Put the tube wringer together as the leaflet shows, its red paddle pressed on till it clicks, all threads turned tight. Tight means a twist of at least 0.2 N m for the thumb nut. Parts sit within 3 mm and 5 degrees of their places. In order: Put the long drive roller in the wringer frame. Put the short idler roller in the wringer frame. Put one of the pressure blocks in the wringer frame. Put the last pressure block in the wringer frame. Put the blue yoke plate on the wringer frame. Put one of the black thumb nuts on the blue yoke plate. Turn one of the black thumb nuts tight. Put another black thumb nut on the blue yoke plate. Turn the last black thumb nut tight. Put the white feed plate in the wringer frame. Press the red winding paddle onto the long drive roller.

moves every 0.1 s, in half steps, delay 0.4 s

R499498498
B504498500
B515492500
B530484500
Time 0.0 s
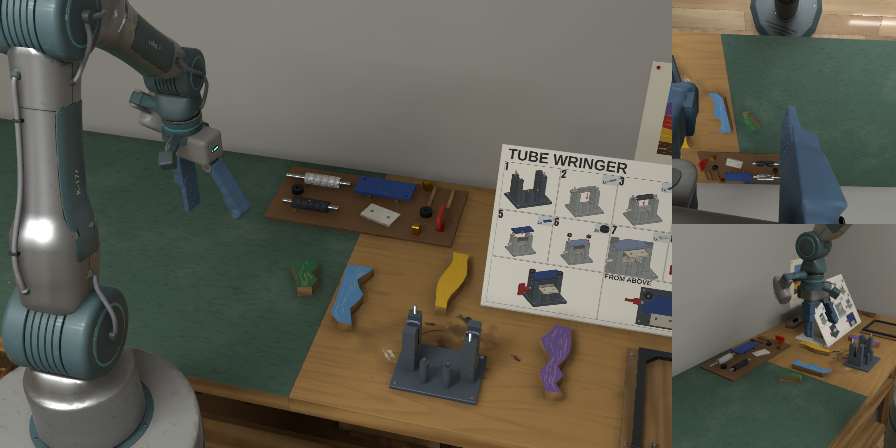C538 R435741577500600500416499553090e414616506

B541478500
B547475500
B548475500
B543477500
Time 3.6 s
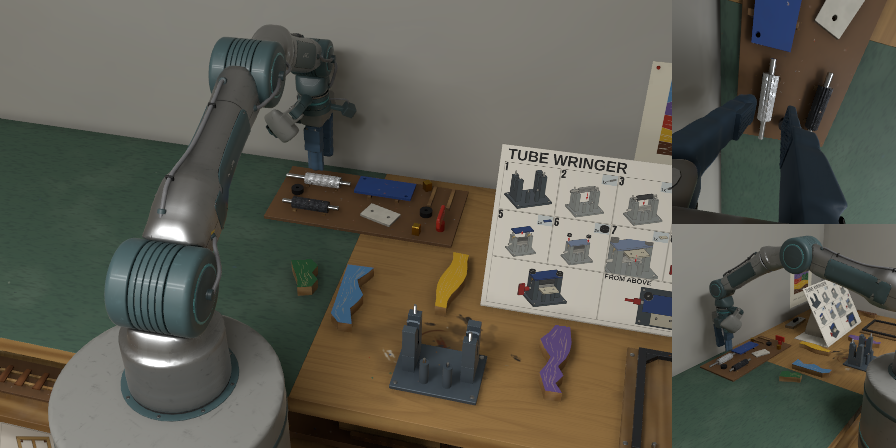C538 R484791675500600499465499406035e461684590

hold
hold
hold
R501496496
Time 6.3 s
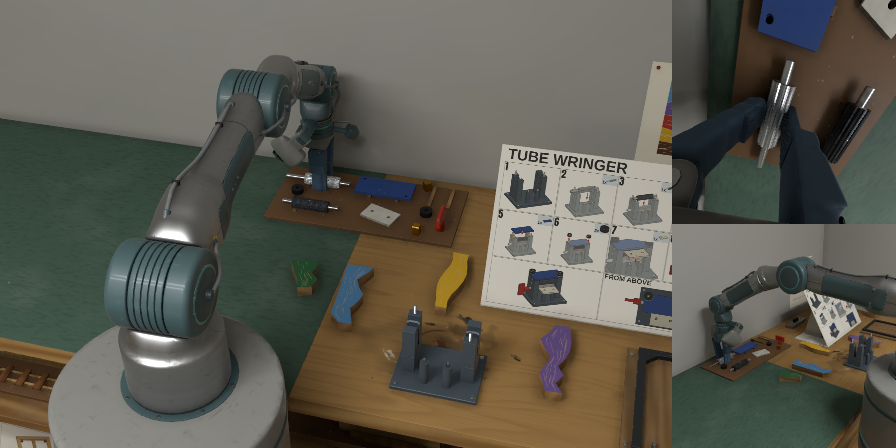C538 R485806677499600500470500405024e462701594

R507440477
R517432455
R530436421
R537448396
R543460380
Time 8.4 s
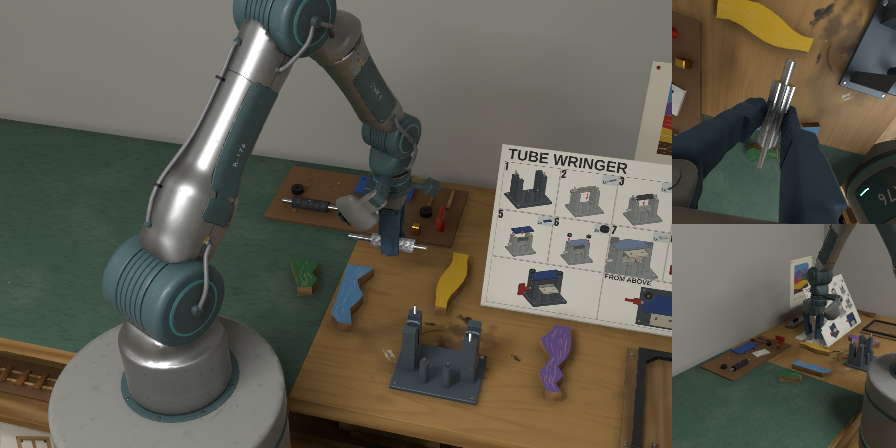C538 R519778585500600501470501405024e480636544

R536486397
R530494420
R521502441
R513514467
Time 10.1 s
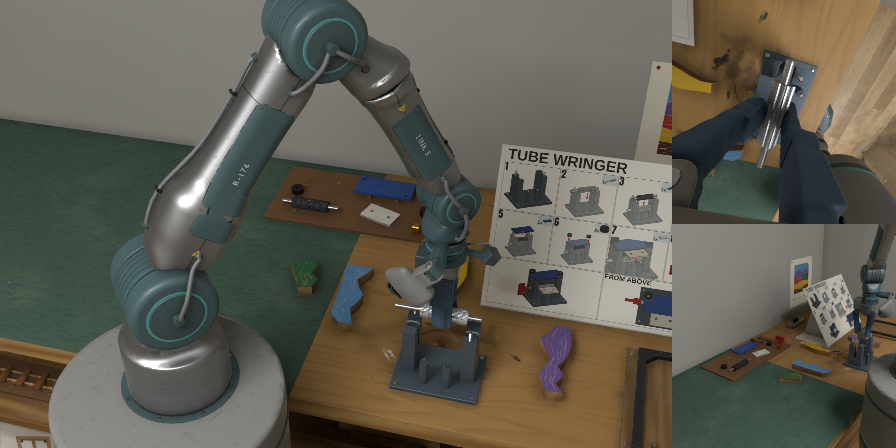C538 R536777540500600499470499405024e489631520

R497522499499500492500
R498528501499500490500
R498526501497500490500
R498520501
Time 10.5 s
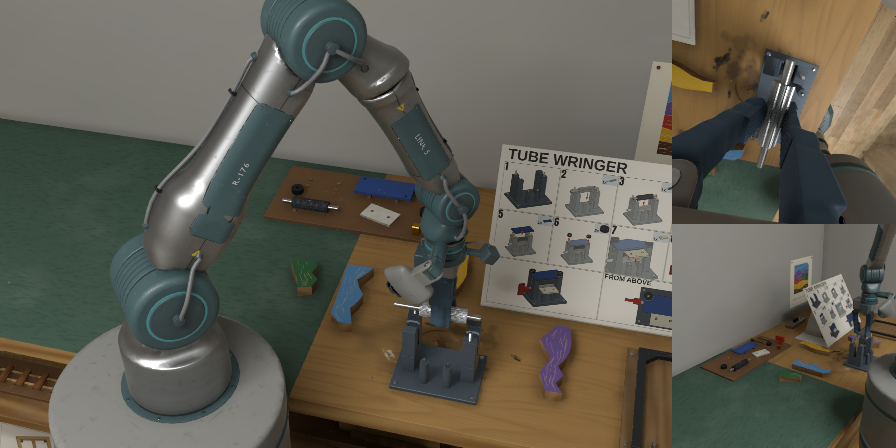C538 R535777540500600499470499405024e489631521

R496514501
R494506500
R492502501503500501500
R494500500502500506500
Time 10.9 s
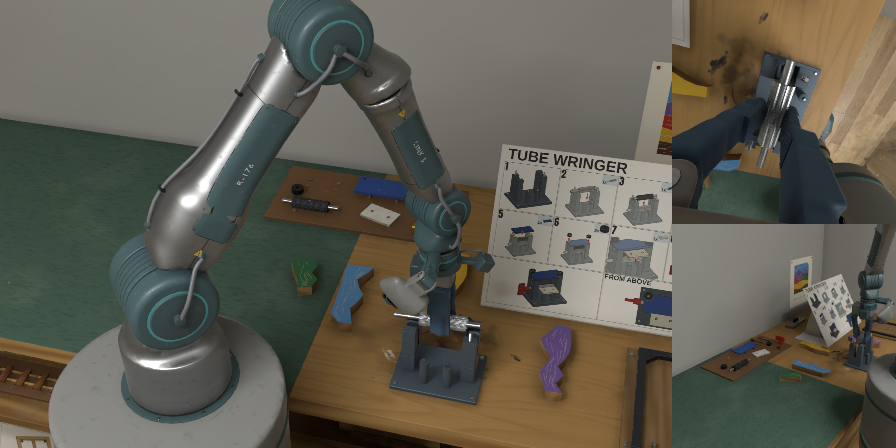C538 R536783540506600498470500405024e492634523

R496504499504500511500
R497504499
R497504499503500503500
hold
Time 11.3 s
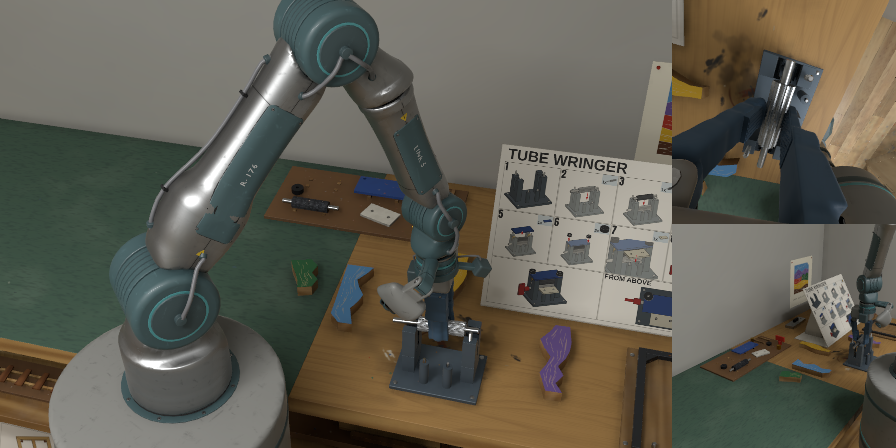C538 R535785541506600498470500405024e493635524

hold
hold
R498512501
R498530501
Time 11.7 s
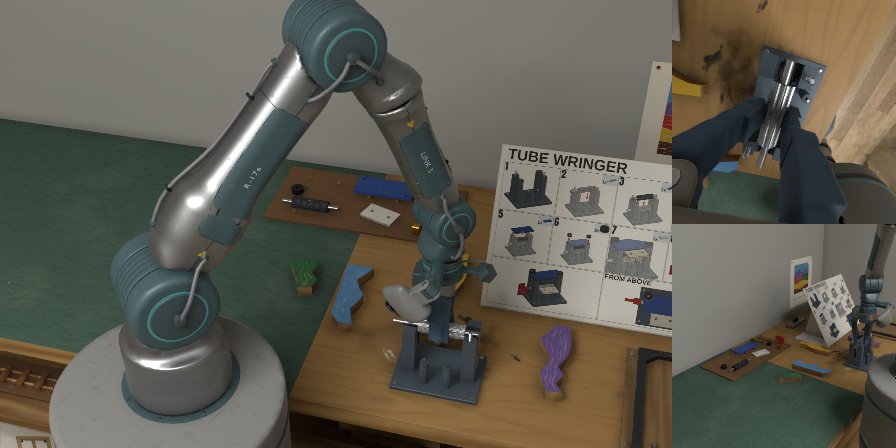C538 R535786541501600500470500405024e495636523

R498544501
R498544501
R498534501
R498522501
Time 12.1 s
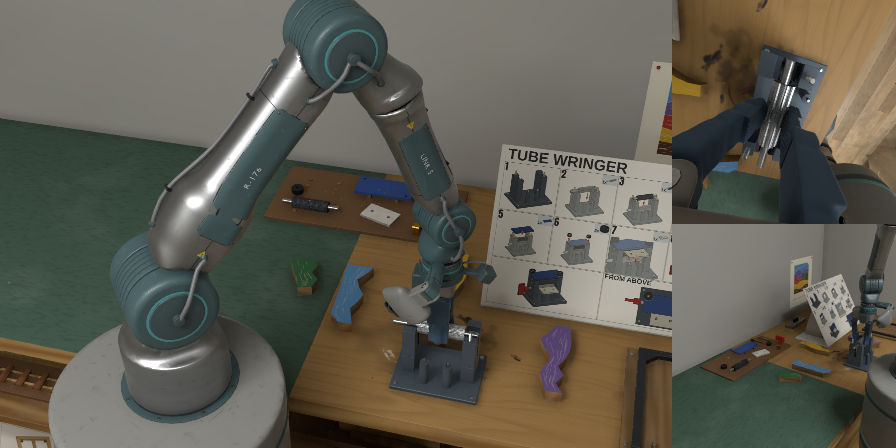C538 R535788541500600500470500405024e496637524

hold
hold
hold
R498500501500500500510
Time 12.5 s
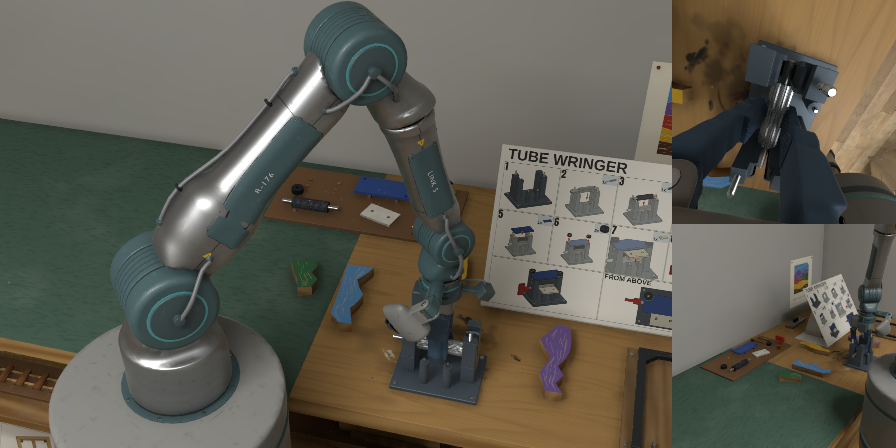C538 R535797541500600500470500405024e502644526

R498500501500500500506
hold
hold
R499496498
hold
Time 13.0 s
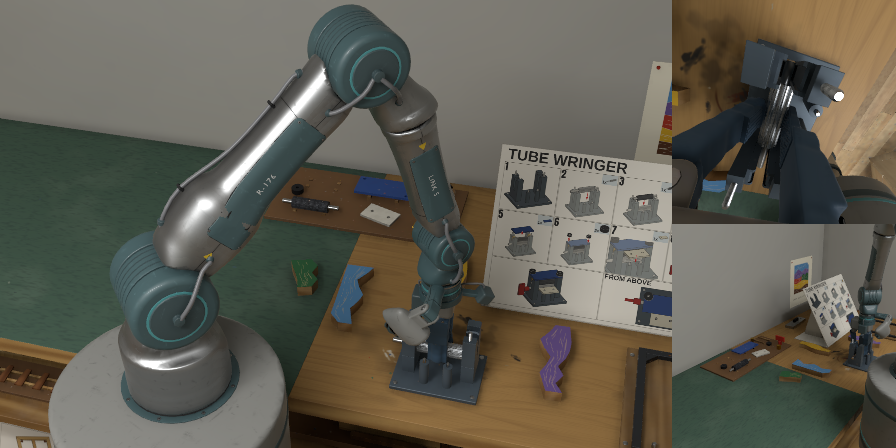C538 R535798541500600500470500405024e503644527

R497488497
R495476497
R495452497
R497428499
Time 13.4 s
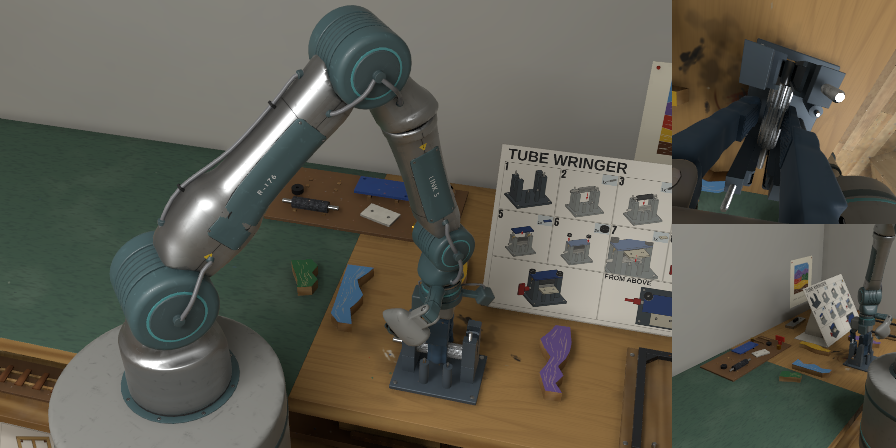C538 R535798541500600500470500405030e503645527

R497418499
R497424499
R497440499
R497458499
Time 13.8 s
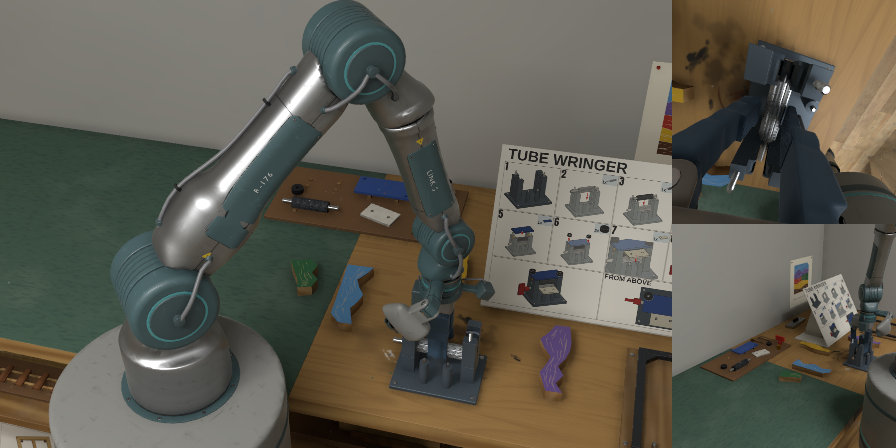C538 R535794540500600500470500405030e500641525

R497476499
hold
hold
hold
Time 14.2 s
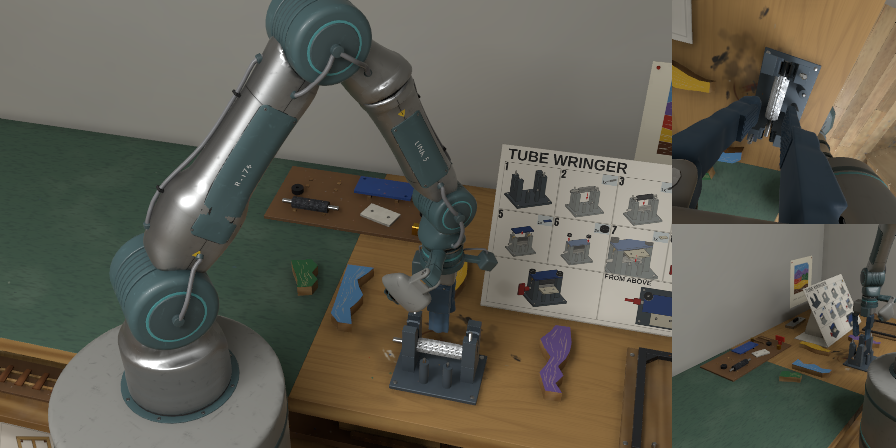C538 R535779540501600500470500405030e490632521

R490492514500500500505
R481484533
R465476563
R454474588
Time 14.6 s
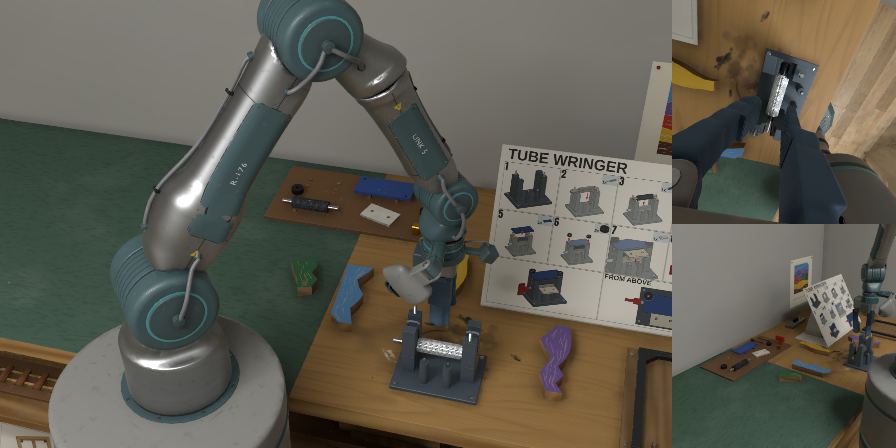C538 R535776540500600500470500405030e488630520

R445480605
R441488613
R441494617
R439496618
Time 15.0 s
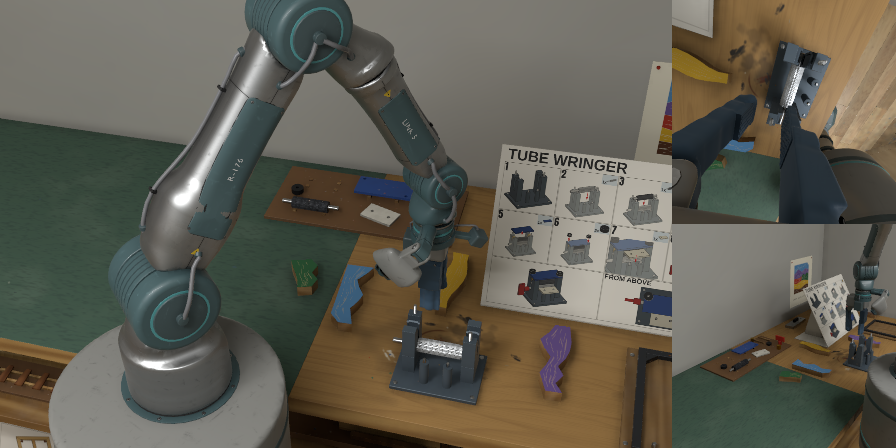C538 R530773549500600500470500405035e485629523

R438498621
R438498621
R439498618503498501500
R439498618
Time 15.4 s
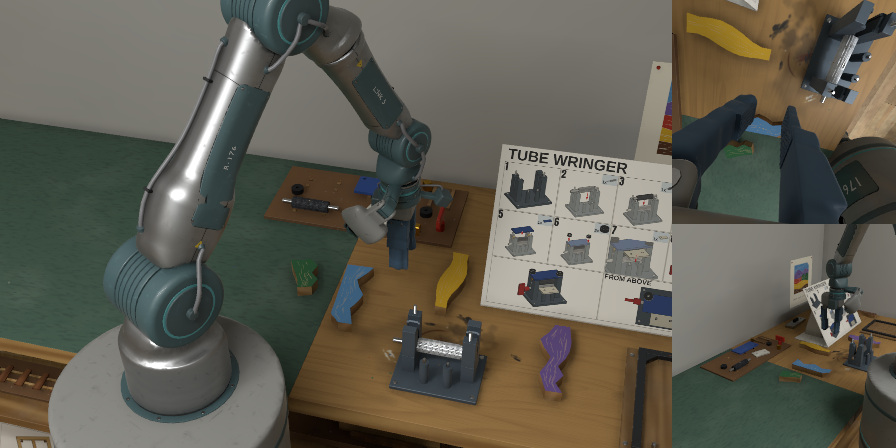C538 R519771573501600499470499405035e477629533

R439500618
R438504618
R442516617
R443528614
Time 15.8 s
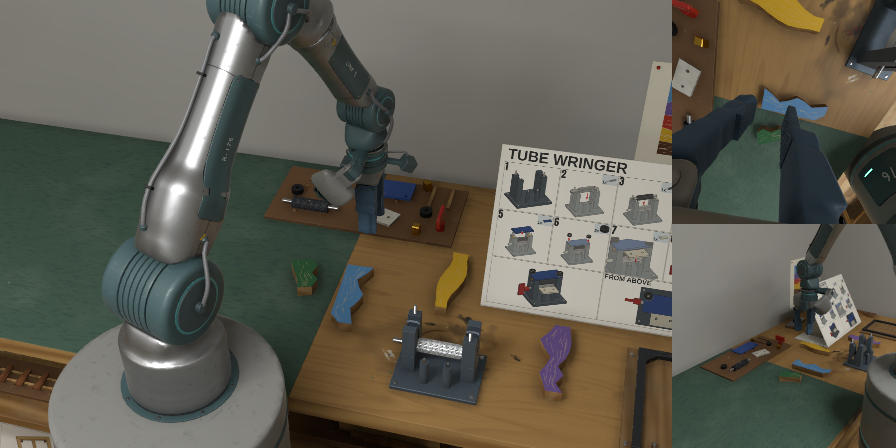C538 R507771598500600499470499404035e471633546

R446544609
R447556605
R452566595
R457568585
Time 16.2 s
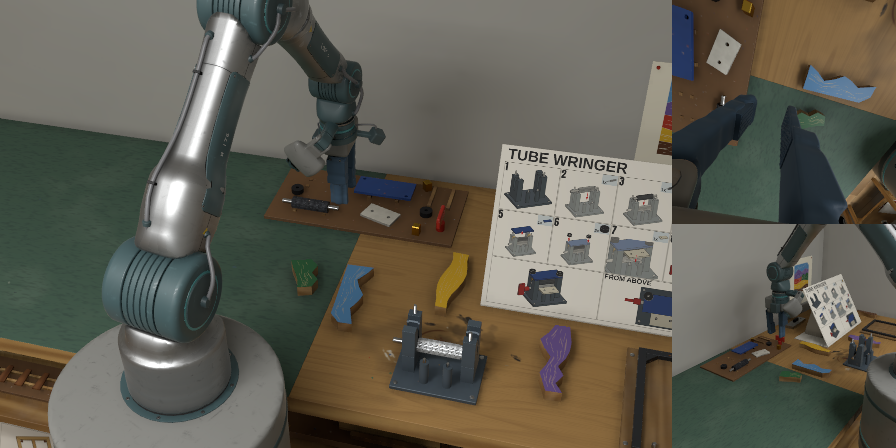C538 R494773623500600499471499404035e466640559

R467560569
R473548555
R482532535
R490520522
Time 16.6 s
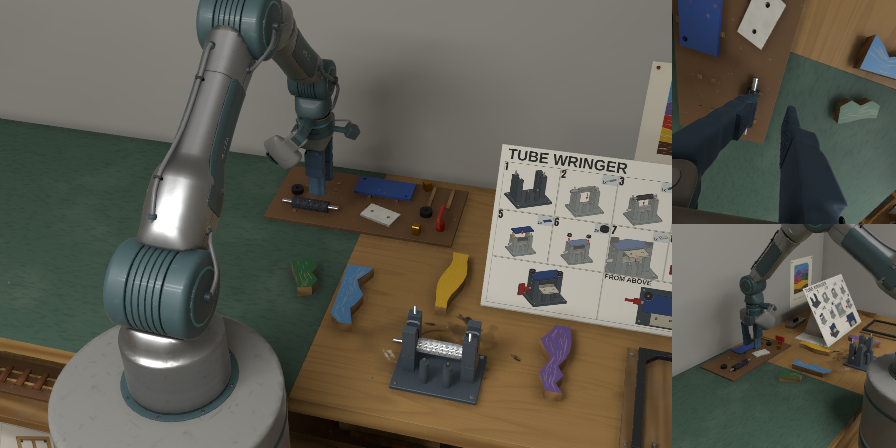C538 R484785644500600499471499404035e462655575

R497508509
hold
hold
hold
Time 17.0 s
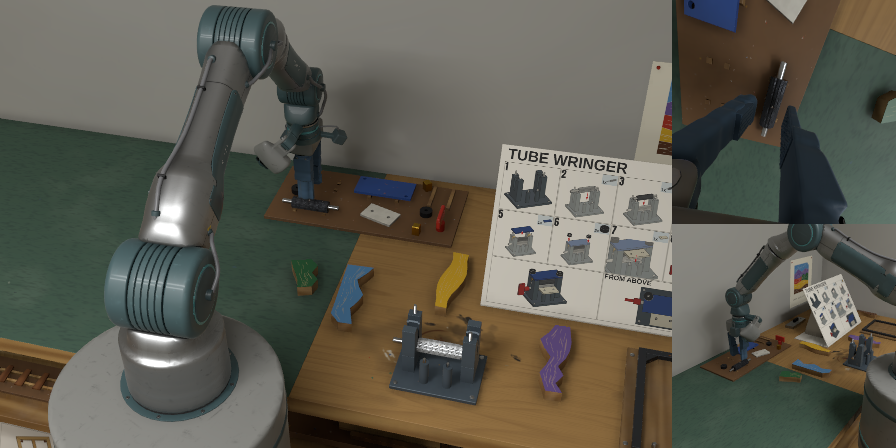C538 R478795655500600499471499404035e459668584

hold
hold
R503496497
R505496494
hold
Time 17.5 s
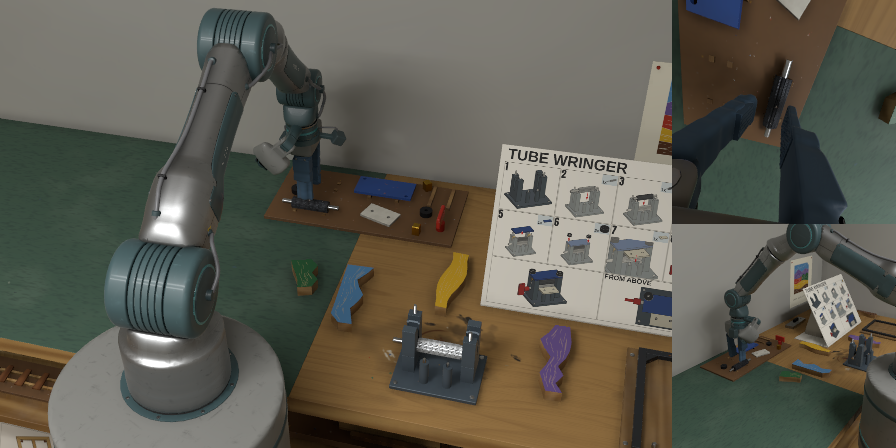C538 R478796656500600500471500404035e459669585

hold
hold
R501510496
R501524496500502500500
R501536496
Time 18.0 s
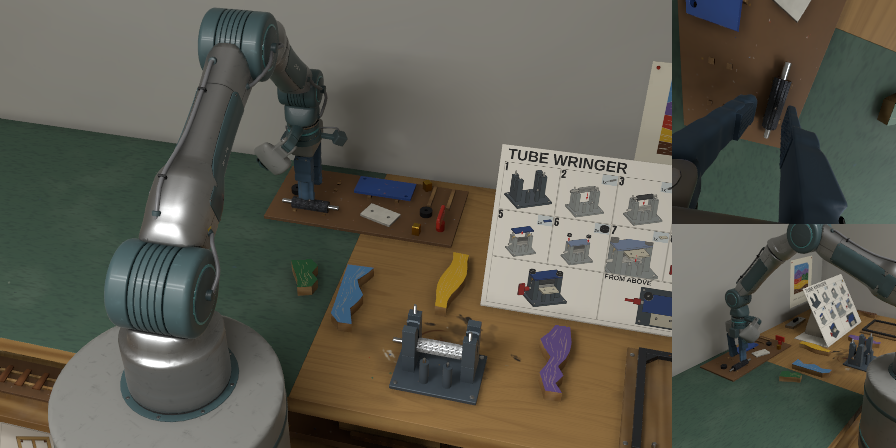C538 R478796655500600500471500404035e459669585

R501538497
R499530498
R500520500
R500508500
R501502497
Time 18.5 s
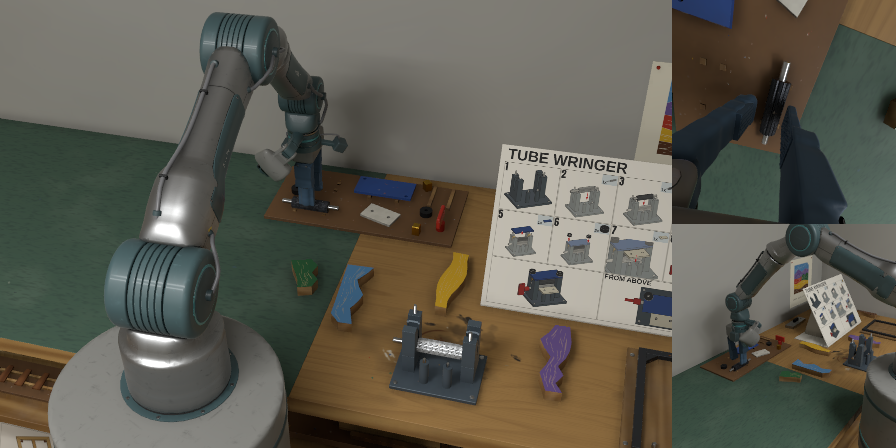C538 R478800655500600500470500405035e460672586

hold
R501496497500500500479
hold
hold
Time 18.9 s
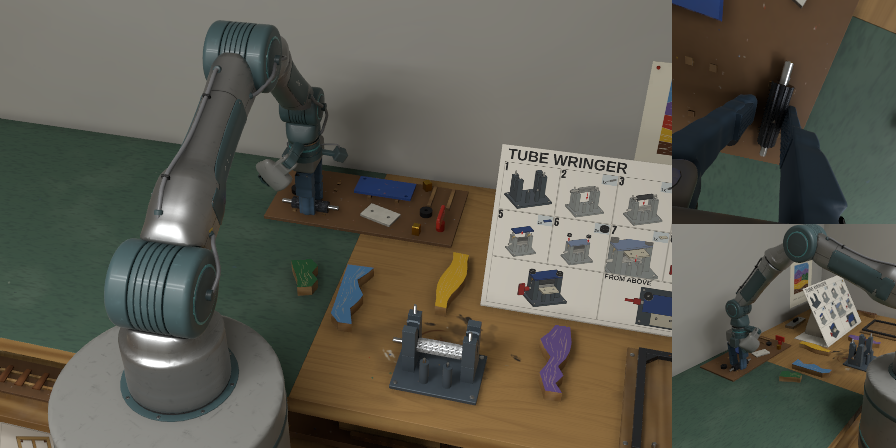C538 R478806655500600500470500405035e460676588

hold
hold
hold
R501480497
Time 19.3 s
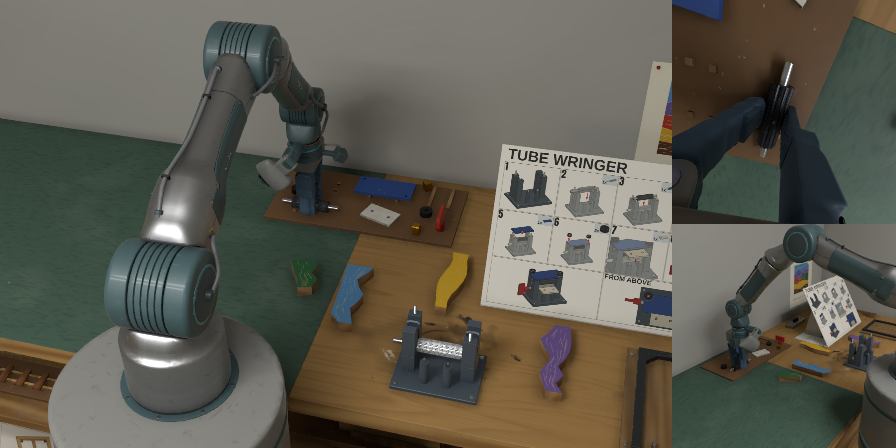C538 R479806655500600500470500405024e460676588

R503460495502502499500
R509436482502514499500
R518422463500528500500
R533418438498548501500
R544422414498566501500
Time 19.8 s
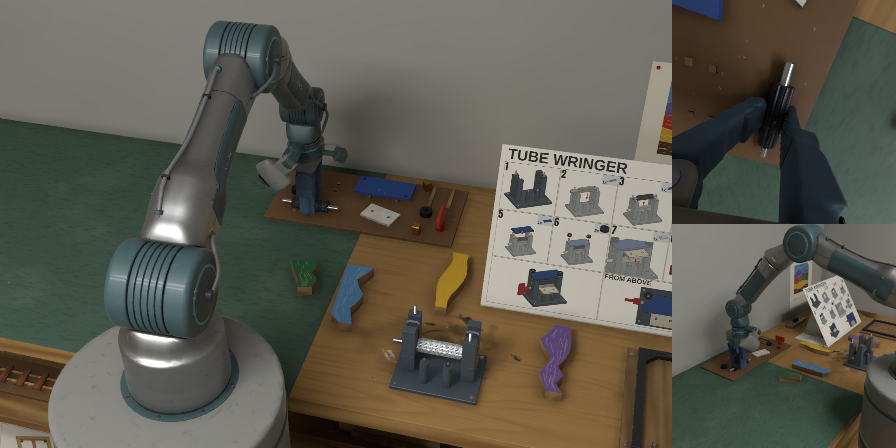C538 R479805656500600500470500405024e460675587

R551426402498576501500
R553430399498580501500
R554438397499584501500
R558448393498586499500
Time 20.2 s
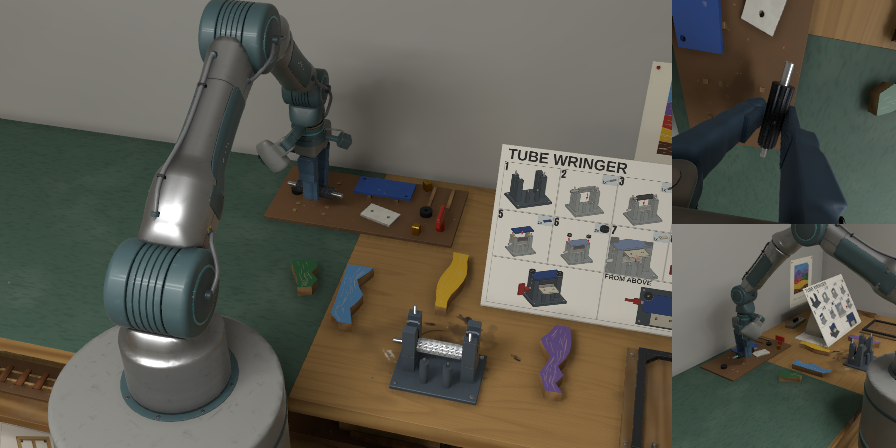C538 R482791649500600501451500413024e461662580

R559462389498590499500
R560474388498592499500
R560486386498592502500
R561492386498592500500
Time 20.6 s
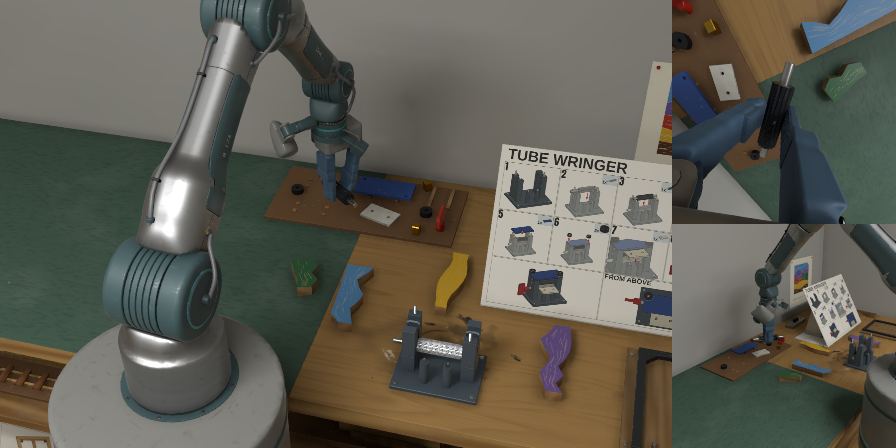C538 R493777628499600501412500453024e466645565

R561498386498594500500
R560500384499594498500
R560502384499592498500
R561504386499592498500
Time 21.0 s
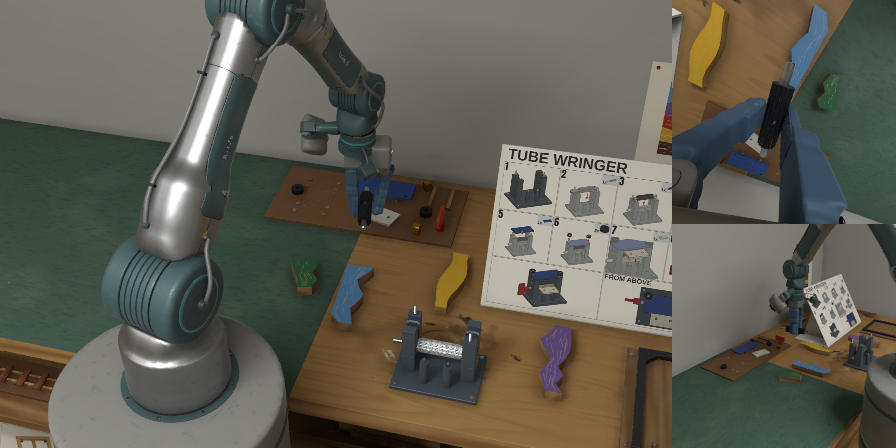C538 R506771605499600501402499517024e471636551

R562506387497592500500
R560508387497592501500
R556508393498586499500
R550508404498578498500
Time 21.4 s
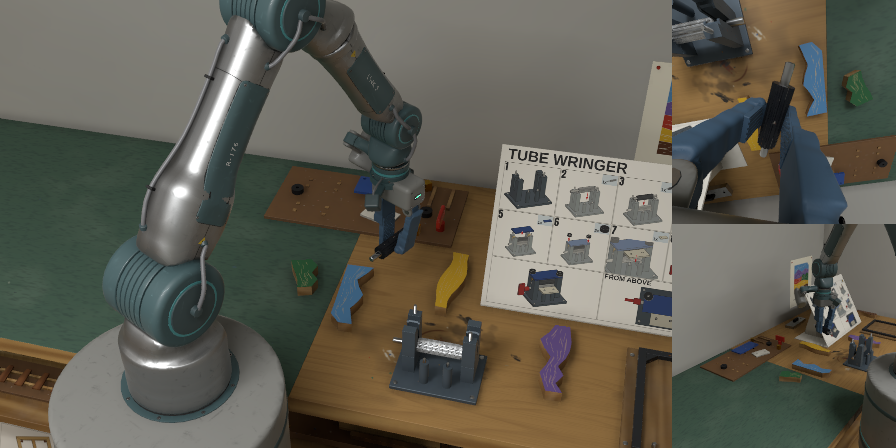C538 R518771582499600502434498575024e477631539

R540514424496562498500
R527520443496546498500
R516522468498526498500
R505520486499510498500
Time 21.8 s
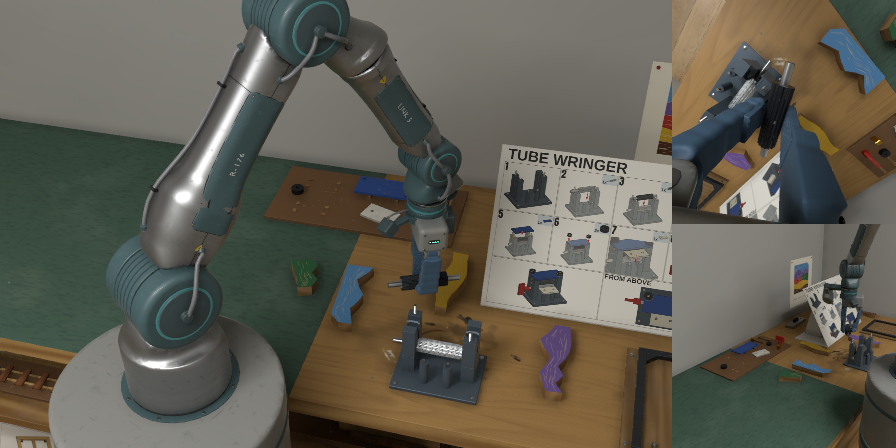C538 R531773559498600502494498600024e485631528

R499512496
R498504501
R498498501500500500500
hold
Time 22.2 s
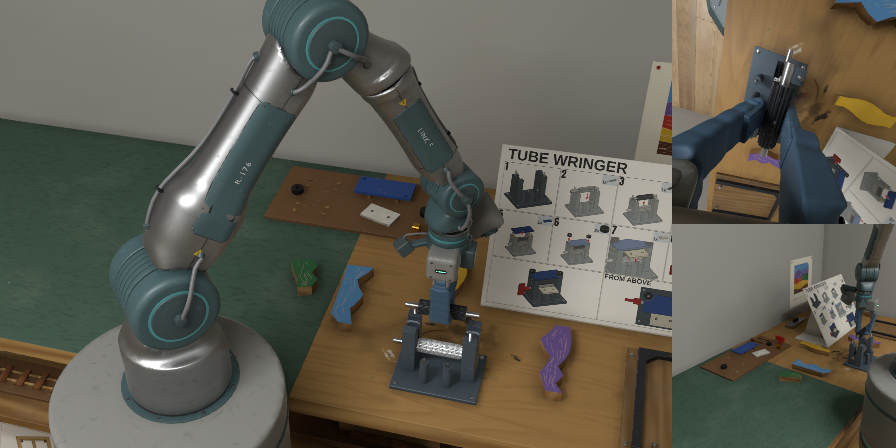C538 R538777546499600502529499596024e490633523

hold
hold
R496496499
R494496502
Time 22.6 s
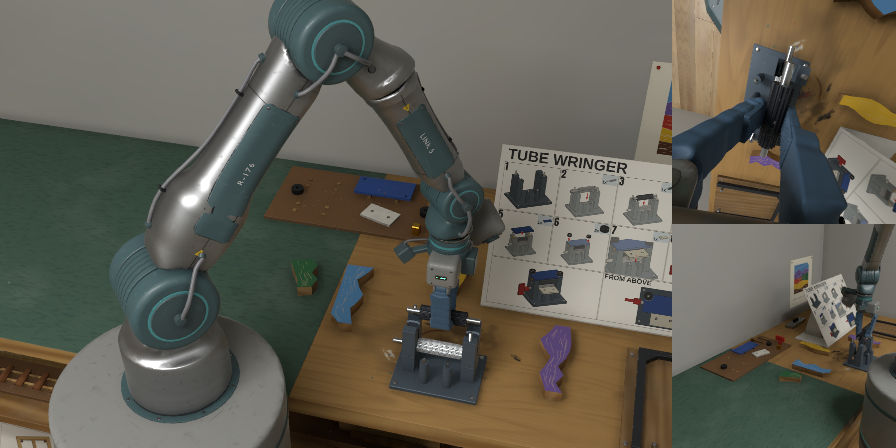C538 R538779546500600501530499595024e492634523

hold
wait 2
R499506496498502494500
R499516496497502490500
R499520498495500491500
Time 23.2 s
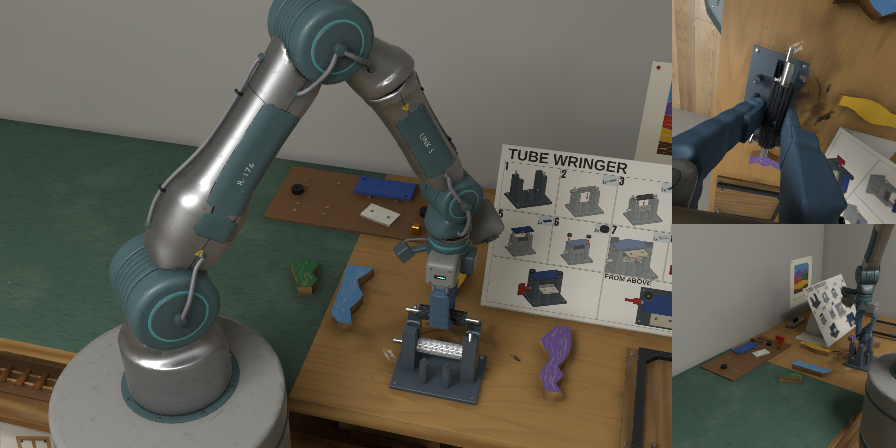C538 R537779546500600501530499595024e491633523

R500516500495500491500
R500514500498500494500
R497510499
R496506499
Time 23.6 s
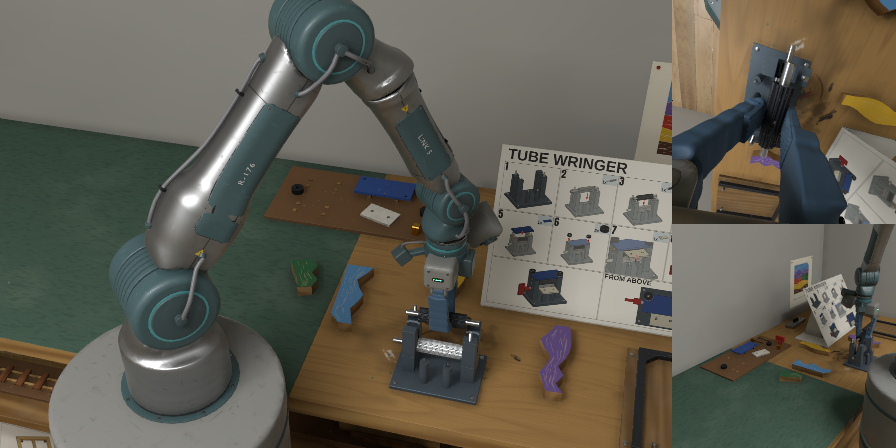C538 R537781546503600500531499595024e492634524

R492502500501500502500
R492502500502500508500
R496502499504500511500
R497504499503500510500
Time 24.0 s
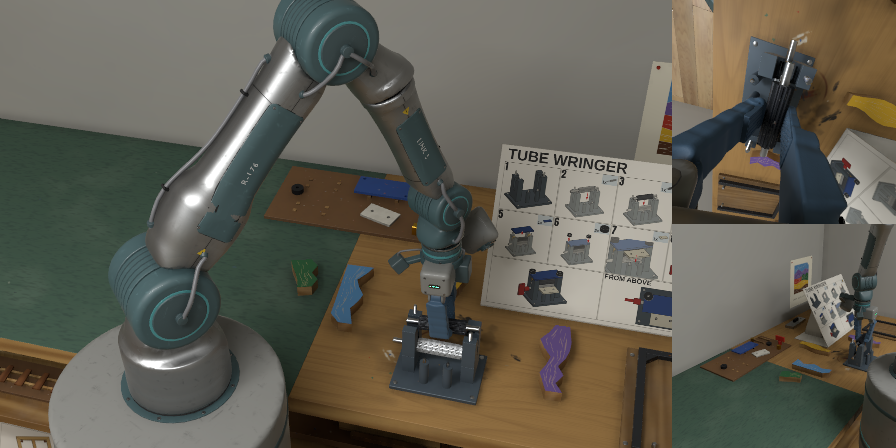C538 R538784546506600499530499595024e493636526

R498504501
hold
hold
hold
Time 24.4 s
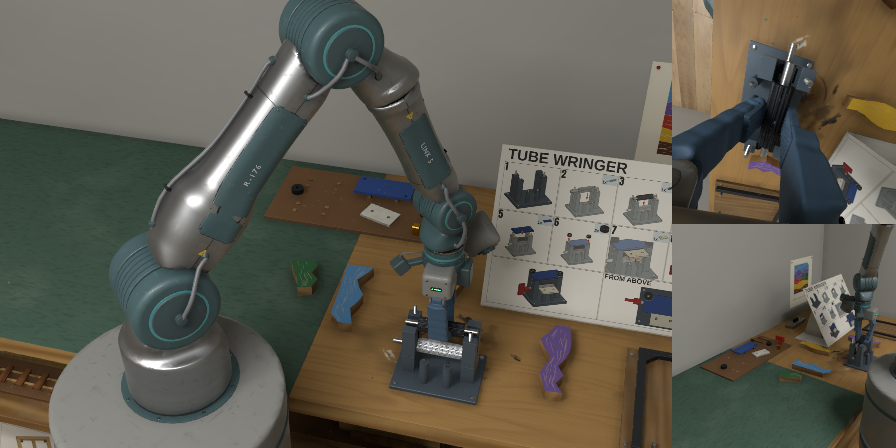C538 R537786546502600500530500595024e495637526

R497510499
R497522499
R497524499
R498518501
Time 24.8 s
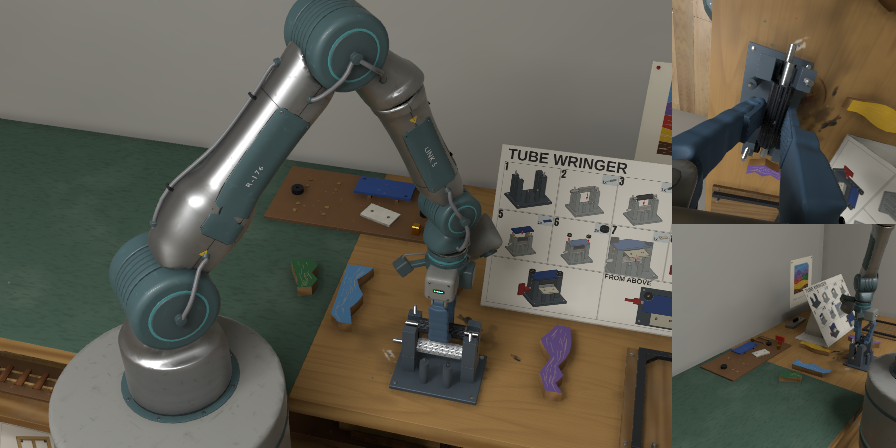C538 R537786546500600501530499595024e496638526

R497508499
hold
hold
R498498501500500500510
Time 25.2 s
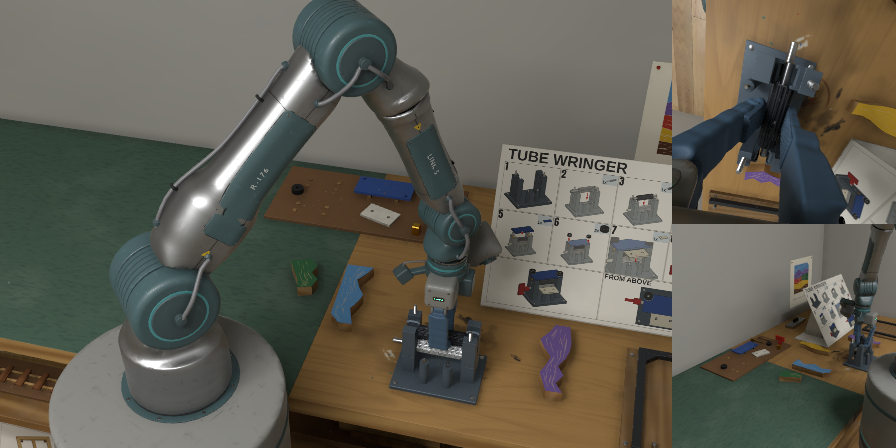C538 R537791546500600500530500595024e498640527

R498498501500500500506
hold
R497498499
hold
R499498503
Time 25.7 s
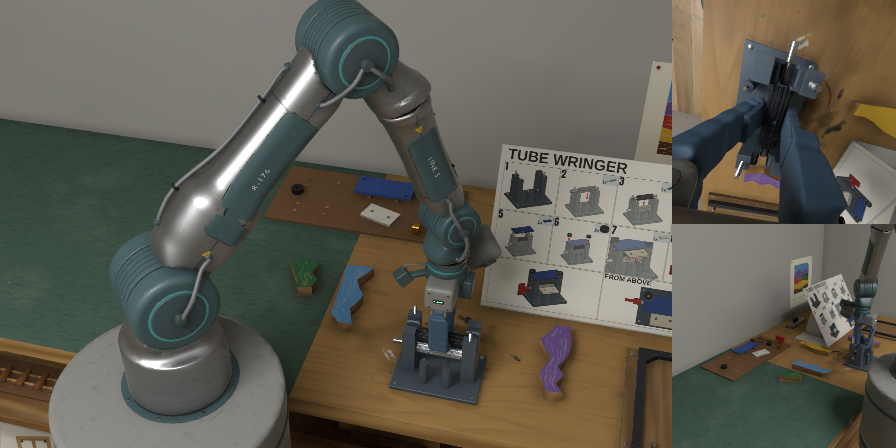C538 R537792546500600501530499595024e499641528

R499492503
R499480503
R497464499
R497446499
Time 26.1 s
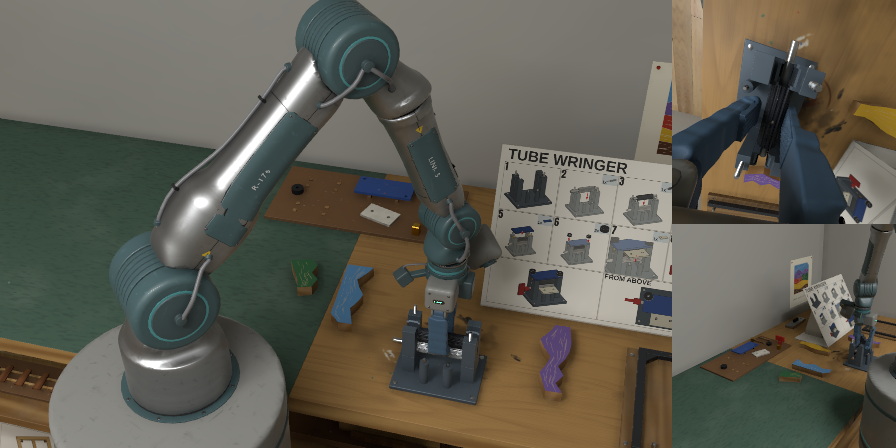C538 R537792546500600501530500595030e499641528

R497440499
R497444499
R497458499
R497470499
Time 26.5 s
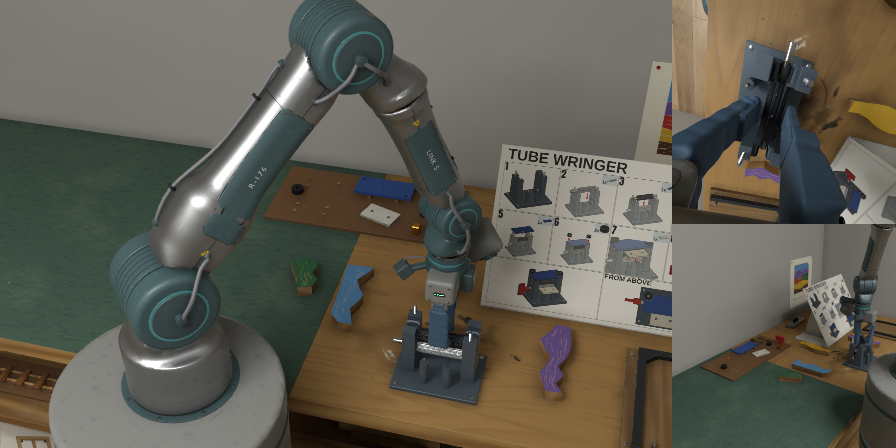C538 R538787547500600501530499595030e497639527

R497482499
hold
hold
hold
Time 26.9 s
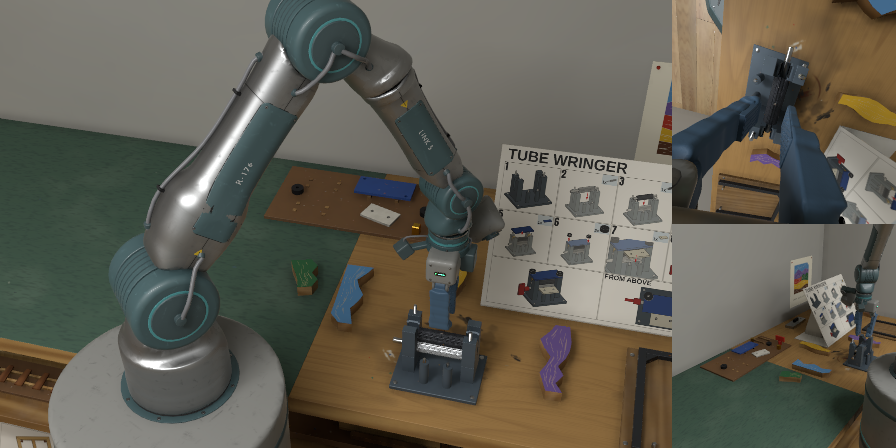C538 R538777547500600501530499595030e491633523

R495498512501490502494
R493500525502476506500
R492506544503456512500
R491512559502438516500
R490514574499424520500
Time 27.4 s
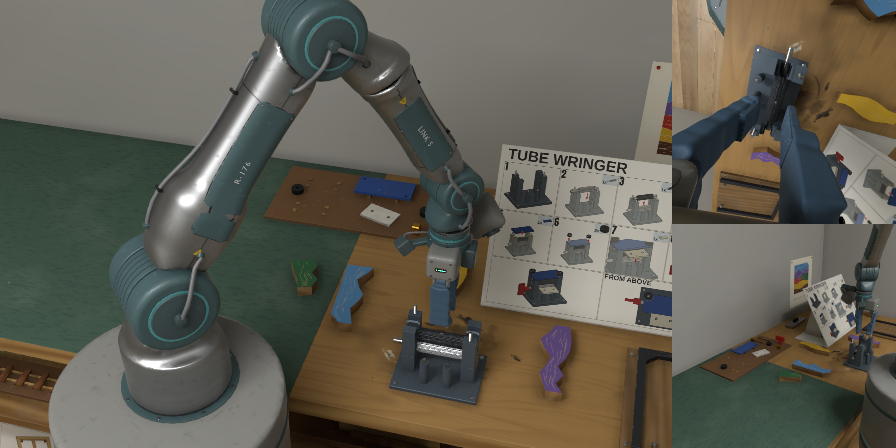C538 R538776547500600501530499595030e489632523

R488512580496416522500
R488512581495414521500
R490514579491414520500
R490514578487416518500
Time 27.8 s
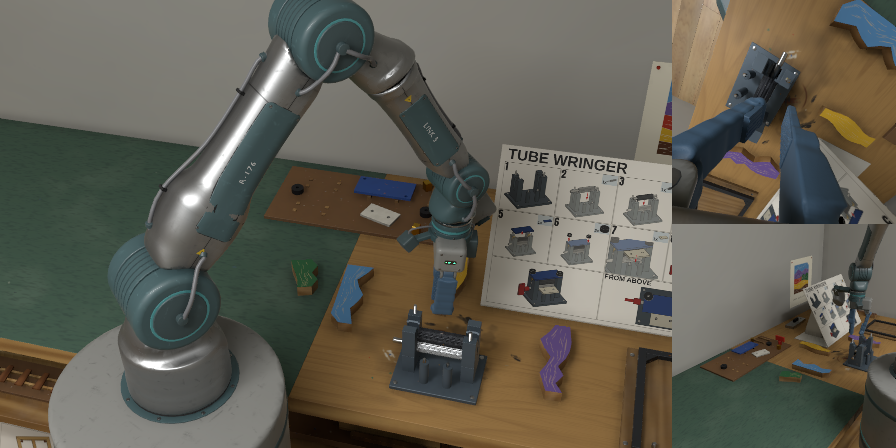C538 R537777555492600500501500600024e492636528

R493514579484416516500
R493512578483416511500
R495512578482414509500
R498512578480414506500
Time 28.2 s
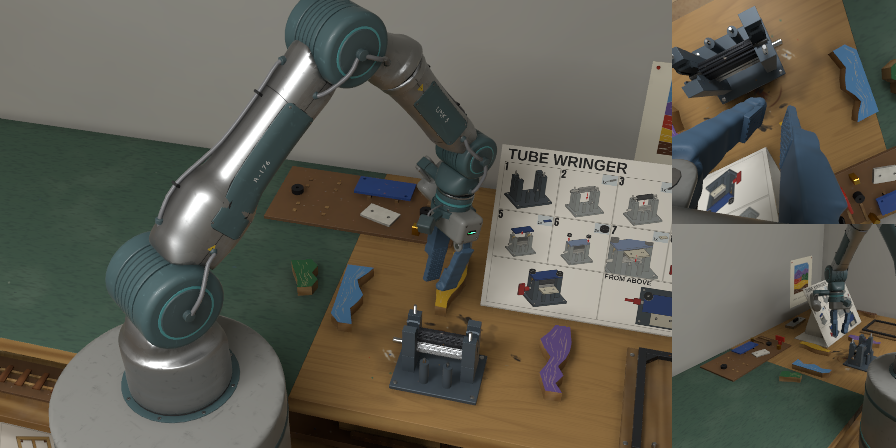C538 R535781572480597486442500582024e496647542

R499514578478416503500
R499512579477416498500
R501512582478414494500
R502512583481414491500
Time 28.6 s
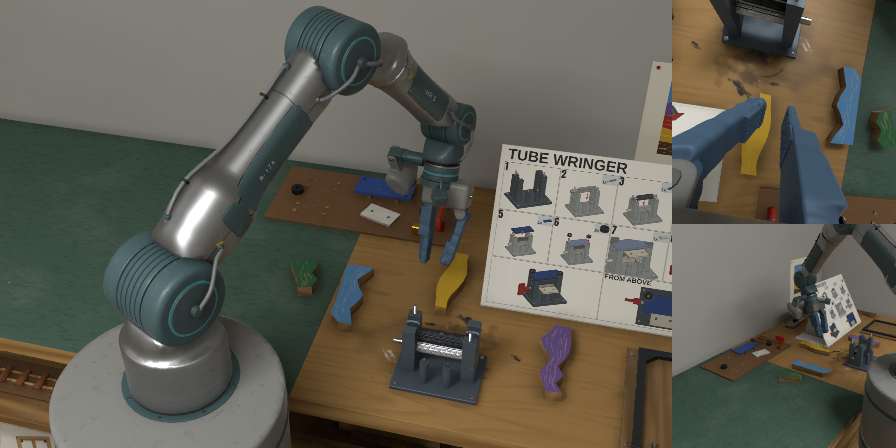C538 R534784589487592463405500532024e494660560

R503512585483416488500
R504510582485420486500
R503510576486426485500
R503506564491438486500
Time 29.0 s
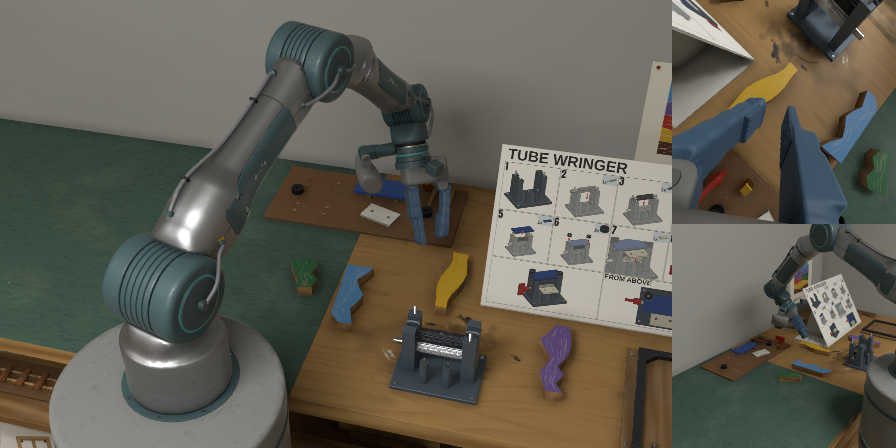C538 R534787606515585449405499470024e484673575

R502506550496450488500
R501504535499466491500
R500502521500478496500
R500500509501488497500
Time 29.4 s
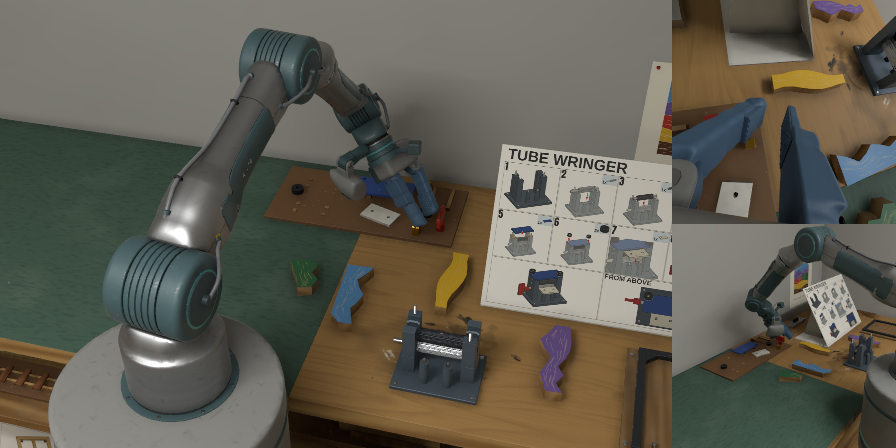C538 R535790623550576458437499422024e473678584

hold
hold
hold
hold
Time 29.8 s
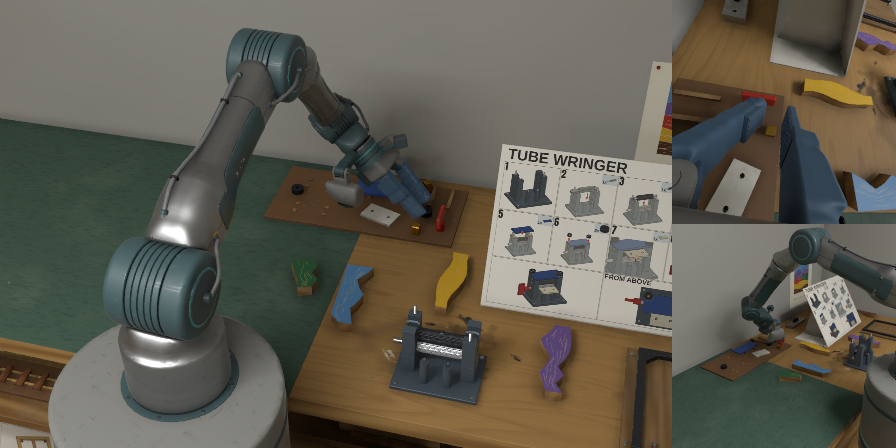C538 R535792632564571472460500408024e469679586

R501496497
R504496494
hold
hold
hold
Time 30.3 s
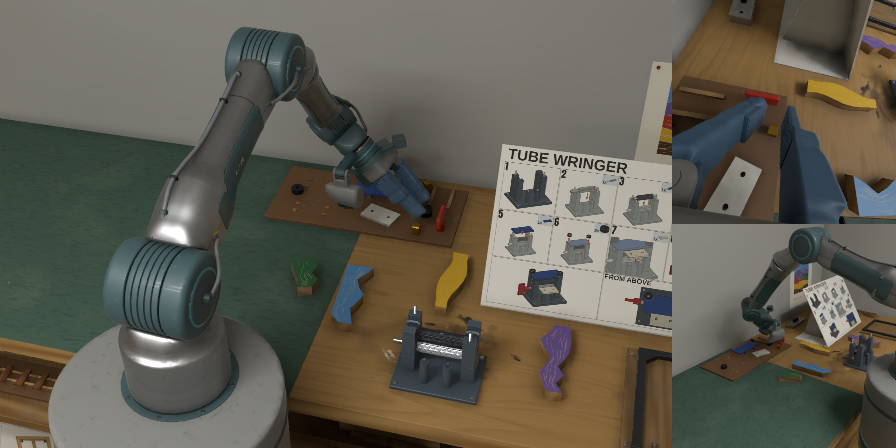C538 R535792632565571473462500407024e469678586

R498512496
R496526495499498503500
R494540496
R497540497
R497534497
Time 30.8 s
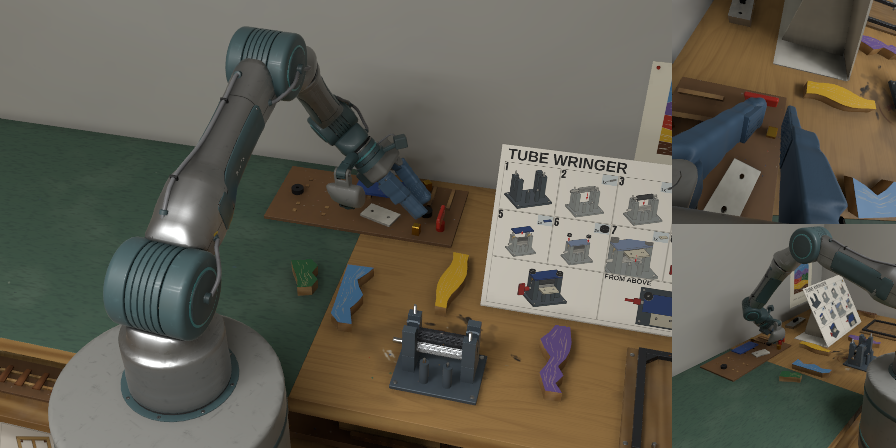C538 R536792632565571473462500407024e469678586

R500522500
R500510500
R502502499
hold
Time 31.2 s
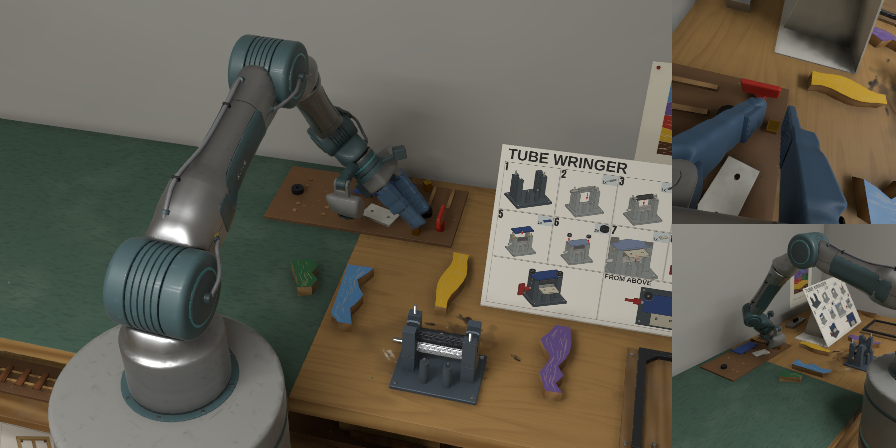C538 R535799631565572473463499407024e469683587

R499496498500500500483
hold
hold
R501498497
